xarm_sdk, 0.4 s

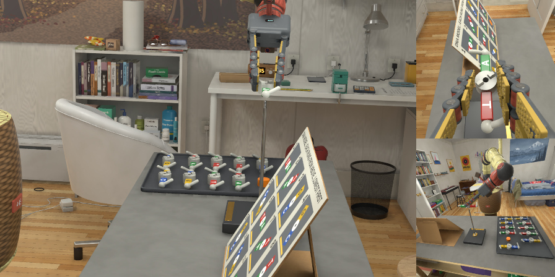R 738 -17 315, -2 -82 -57, -100 2 1, 30. Camera 696 -1428 527, -5 97 -24, 100 6 3
arm.set_servo_cartesian([738.0, -17.3, 315.0, 179.0, -55.0, -90.5])
arm.set_gripper_position(196)

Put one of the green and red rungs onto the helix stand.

arm.set_servo_cartesian([738.8, -16.0, 299.3, 179.2, -54.9, -90.6])
arm.set_gripper_position(0)
